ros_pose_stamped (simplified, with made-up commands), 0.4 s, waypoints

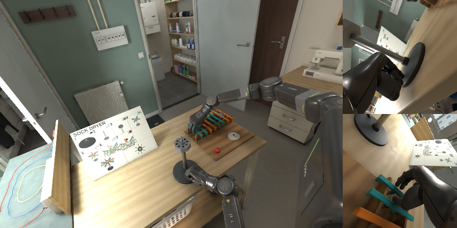R 577 -328 74, 26 -2 -97, 39 92 8, 24, tips 15 27 124, 24 66 125, 6 67 125, -10 40 66, -22 39 59. L 460 -29 20, 63 23 -74, -75 41 -52, 0, tips 21 -44 80, 17 -51 125, 6 -43 75, -10 -40 66, -22 -38 60. Base. Camera 168 351 758, 55 -62 -56, -81 -57 -15
right_pose: {position: {x: 0.5766, y: -0.3278, z: 0.0739}, orientation: {x: 0.203, y: 0.971, z: 0.017, w: 0.128}}
right_gripper: {position: 0.0243}
right_thumb: {thumb_x: 0.0149, thumb_y: 0.0272, thumb_z: 0.1243}
right_index: {index_x: 0.0240, index_y: 0.0665, index_z: 0.1255}
right_middle: {middle_x: 0.0064, middle_y: 0.0665, middle_z: 0.1254}
right_ring: {ring_x: -0.0100, ring_y: 0.0405, ring_z: 0.0659}
right_little: {little_x: -0.0216, little_y: 0.0389, little_z: 0.0594}
left_pose: {position: {x: 0.4595, y: -0.0294, z: 0.0203}, orientation: {x: -0.533, y: 0.766, z: -0.095, w: 0.348}}
left_gripper: {position: 0.0000}
left_thumb: {thumb_x: 0.0215, thumb_y: -0.0444, thumb_z: 0.0803}
left_index: {index_x: 0.0167, index_y: -0.0508, index_z: 0.1253}
left_middle: {middle_x: 0.0058, middle_y: -0.0433, middle_z: 0.0748}
left_ring: {ring_x: -0.0099, ring_y: -0.0400, ring_z: 0.0662}
left_little: {little_x: -0.0223, little_y: -0.0384, little_z: 0.0596}
base: {forward: 0.0000, left: 0.0000, turn_left: 0.000}

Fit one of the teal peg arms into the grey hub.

right_pose: {position: {x: 0.5764, y: -0.3270, z: 0.0728}, orientation: {x: 0.203, y: 0.970, z: 0.020, w: 0.134}}
right_gripper: {position: 0.0088}
right_thumb: {thumb_x: 0.0148, thumb_y: 0.0351, thumb_z: 0.1243}
right_index: {index_x: 0.0240, index_y: 0.0578, index_z: 0.1255}
right_middle: {middle_x: 0.0064, middle_y: 0.0588, middle_z: 0.1254}
right_ring: {ring_x: -0.0104, ring_y: 0.0405, ring_z: 0.0653}
right_little: {little_x: -0.0209, little_y: 0.0385, little_z: 0.0591}
left_pose: {position: {x: 0.4584, y: -0.0279, z: 0.0115}, orientation: {x: -0.533, y: 0.768, z: -0.088, w: 0.343}}
left_thumb: {thumb_x: 0.0214, thumb_y: -0.0445, thumb_z: 0.0804}
left_index: {index_x: 0.0177, index_y: -0.0475, index_z: 0.1232}
left_middle: {middle_x: 0.0057, middle_y: -0.0433, middle_z: 0.0756}
left_ring: {ring_x: -0.0101, ring_y: -0.0402, ring_z: 0.0659}
left_little: {little_x: -0.0223, little_y: -0.0384, little_z: 0.0595}
base: {forward: 0.0000, left: -0.0001, turn_left: 0.000}
